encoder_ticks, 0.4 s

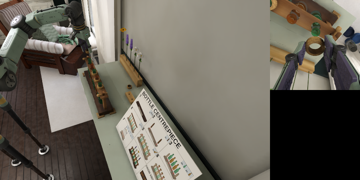R joints -69 110 67 100 -106 -104 -67, 692 131 263, 15 9 -98, -51 86 0, 34. Torso joints 604. Base. Camera 576 -786 781, 34 63 -70, 91 -41 6
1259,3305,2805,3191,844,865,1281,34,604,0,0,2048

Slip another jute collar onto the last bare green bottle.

1248,3269,2827,3235,873,889,1266,25,604,0,0,2048
